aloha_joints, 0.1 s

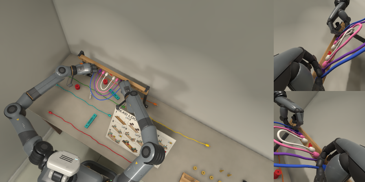R joints 126 50 -120 90 -132 1 -96, 663 47 263, 41 37 -83, 60 58 55, 0, tips 18 38 107, 24 50 109, 6 45 63, -14 43 57. L joints 49 83 -50 88 -22 28 88, 679 252 272, 61 -29 -73, -36 72 -59, 0, tips 17 -35 107, 24 -50 109, 6 -44 68, -13 -41 61. Torso joints 550. Base. Camera 93 -249 1465, 43 14 -89, 43 -90 7
[0.857, 1.442, -0.865, 1.542, -0.387, 0.493, 1.542, 0.00, 0.017, -0.035, 0.107, 0.024, -0.050, 0.109, 0.006, -0.044, 0.068, -0.013, -0.041, 0.061, 2.206, 0.871, -2.098, 1.566, -2.299, 0.014, -1.674, 0.00, 0.018, 0.038, 0.107, 0.024, 0.050, 0.109, 0.006, 0.045, 0.063, -0.014, 0.043, 0.057, 0.550, 0.000, 0.000, 0.000]

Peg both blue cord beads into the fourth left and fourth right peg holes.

[0.877, 1.419, -0.881, 1.510, -0.396, 0.500, 1.542, 0.00, 0.018, -0.039, 0.106, 0.024, -0.045, 0.107, 0.006, -0.044, 0.068, -0.013, -0.041, 0.061, 2.105, 0.920, -1.965, 1.584, -2.357, 0.111, -1.742, 0.00, 0.019, 0.052, 0.100, 0.023, 0.038, 0.099, 0.006, 0.045, 0.064, -0.013, 0.042, 0.057, 0.550, 0.000, 0.000, 0.000]
